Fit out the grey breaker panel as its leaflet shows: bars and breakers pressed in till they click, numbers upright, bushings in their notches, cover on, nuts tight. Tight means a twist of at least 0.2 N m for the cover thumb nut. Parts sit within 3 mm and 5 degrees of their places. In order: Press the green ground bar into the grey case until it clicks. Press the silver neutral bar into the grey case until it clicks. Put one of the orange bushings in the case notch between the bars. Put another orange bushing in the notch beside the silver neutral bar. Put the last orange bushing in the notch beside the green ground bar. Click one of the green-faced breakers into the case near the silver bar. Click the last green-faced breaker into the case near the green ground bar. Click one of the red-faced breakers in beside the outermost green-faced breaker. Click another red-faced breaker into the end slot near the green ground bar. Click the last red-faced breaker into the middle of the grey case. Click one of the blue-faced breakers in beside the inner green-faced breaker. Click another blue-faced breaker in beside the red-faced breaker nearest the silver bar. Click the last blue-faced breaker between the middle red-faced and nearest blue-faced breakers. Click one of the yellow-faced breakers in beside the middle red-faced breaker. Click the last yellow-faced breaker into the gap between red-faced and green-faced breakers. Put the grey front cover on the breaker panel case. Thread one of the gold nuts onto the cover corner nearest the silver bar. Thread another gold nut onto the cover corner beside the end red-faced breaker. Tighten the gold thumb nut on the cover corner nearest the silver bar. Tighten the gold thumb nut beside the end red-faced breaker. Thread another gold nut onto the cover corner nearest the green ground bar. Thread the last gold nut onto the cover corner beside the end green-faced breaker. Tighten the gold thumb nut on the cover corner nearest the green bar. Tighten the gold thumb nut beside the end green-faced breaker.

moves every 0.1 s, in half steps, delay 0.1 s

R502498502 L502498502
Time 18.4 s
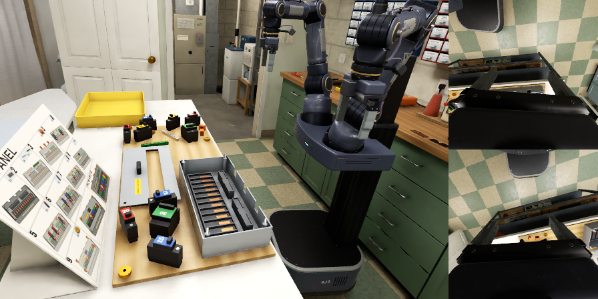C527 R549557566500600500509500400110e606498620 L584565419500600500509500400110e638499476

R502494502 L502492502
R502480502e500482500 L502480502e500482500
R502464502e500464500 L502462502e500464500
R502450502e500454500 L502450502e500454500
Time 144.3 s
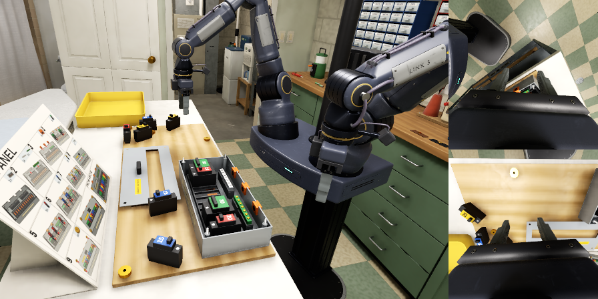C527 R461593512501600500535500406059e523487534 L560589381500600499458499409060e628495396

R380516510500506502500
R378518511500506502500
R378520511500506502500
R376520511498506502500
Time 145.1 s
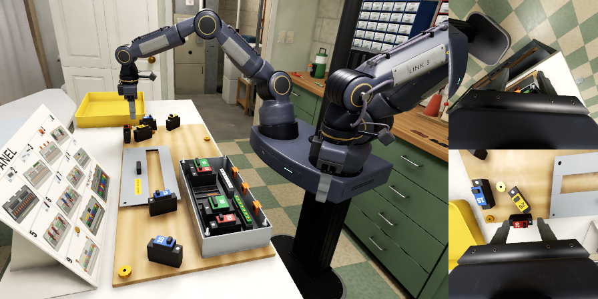C527 R411603517501600500527500404059e486513519 L559589381500600499458499409060e628495396

R470528503
R490512500
hold
hold
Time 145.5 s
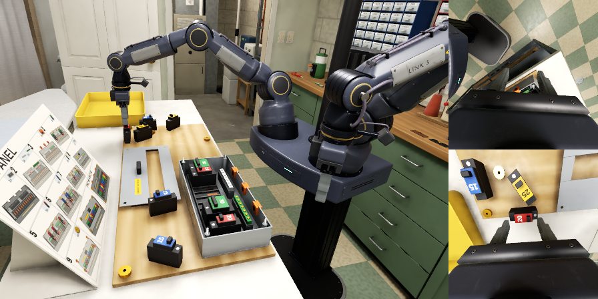C527 R405608518500600500526500403059e479523518 L559589381500600499458499409060e628495396

R502498502
hold
R502502502
R504516501
R504532499
R502538500
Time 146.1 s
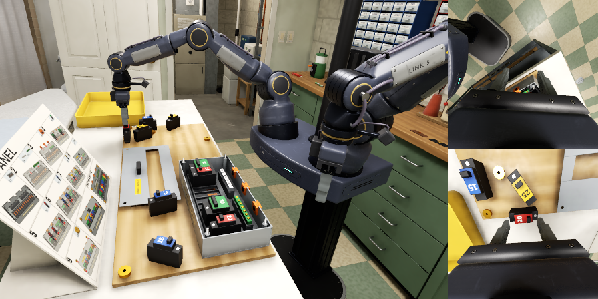C527 R405609518500600500526500403059e479523518 L559589381500600499458499409060e628495396

R502536500
R502520502500500500500
hold
R502498500
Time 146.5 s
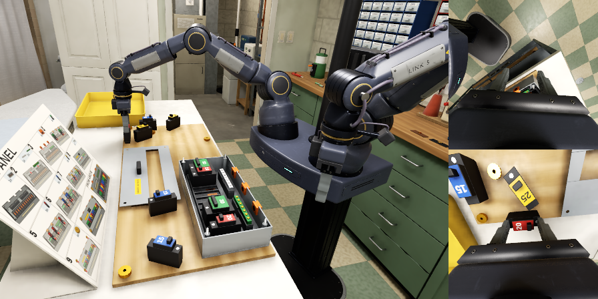C527 R405617518500600500526500403059e477526518 L559589381500600499458499409060e628495396

R502498500500500500460
R502498500500500500460
R502498502500500500460
hold
R502498500500500500460
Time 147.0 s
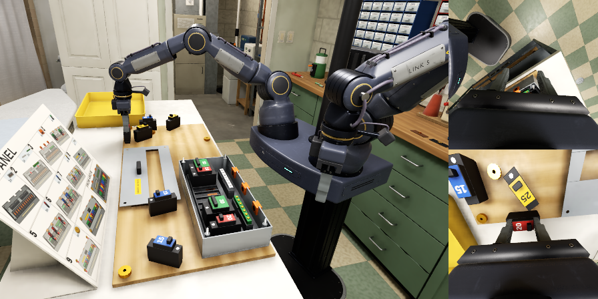C527 R406617518500600500526500403044e477526518 L559589381500600499458499409060e628495396

R502498500500500500490
R502498500500500500490
R502498502500500500490
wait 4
R504466499
R505432495500502500500
R514408484500506502500
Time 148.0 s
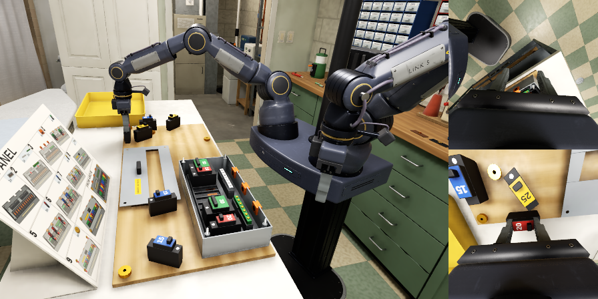C527 R406615518501600500526500403043e478525518 L559589381500600499458499409060e628495396

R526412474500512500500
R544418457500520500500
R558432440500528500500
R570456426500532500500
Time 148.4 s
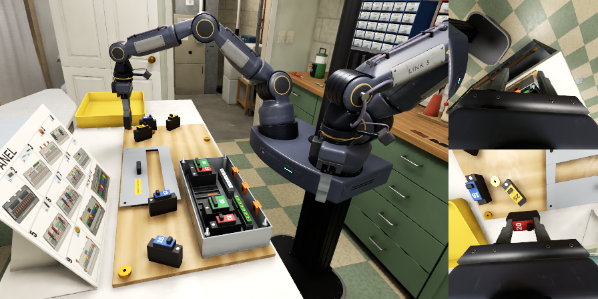C527 R411597512500600500517500401043e485514516 L559589381500600499458499409060e628495396

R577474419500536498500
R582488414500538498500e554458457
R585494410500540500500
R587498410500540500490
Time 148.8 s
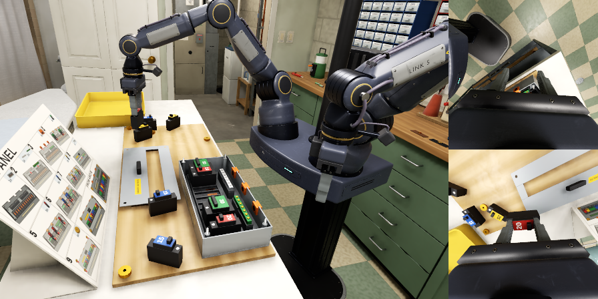C527 R426590495500600500492500400036e497502509 L559589381500600499458499409060e628495396

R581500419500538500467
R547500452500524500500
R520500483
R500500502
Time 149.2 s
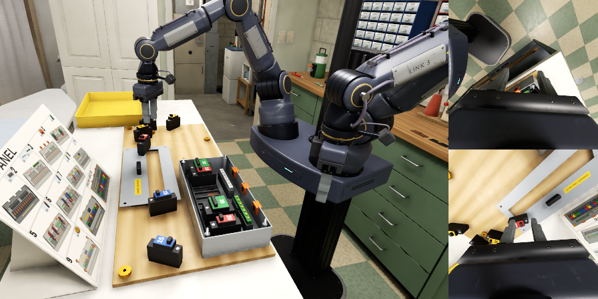C527 R441590478499600500467500406033e507497502 L560589381500600499458499409060e628495396

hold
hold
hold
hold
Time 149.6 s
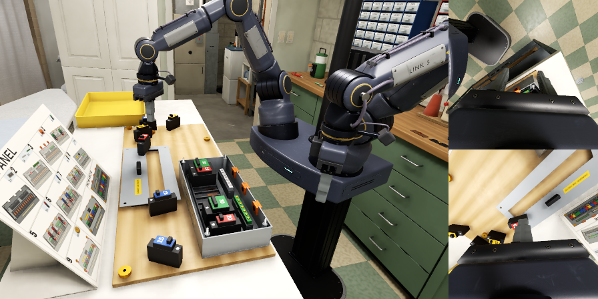C527 R441591478500600500467500406000e507497502 L560589381500600499458499409060e628495396

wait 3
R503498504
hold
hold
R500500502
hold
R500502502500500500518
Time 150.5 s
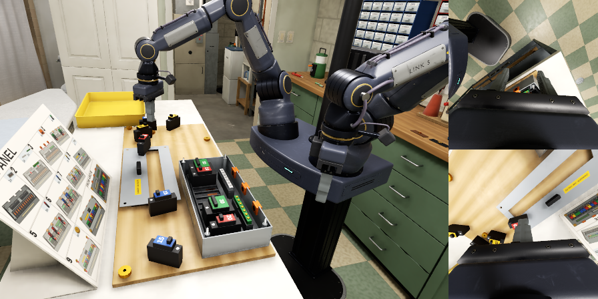C527 R441591479500600500467500406000e507497502 L560589381500600499458499409060e628495396

R493510509500494500500
R485522519500490500540
R479528523500488500540
R479528521500486500540
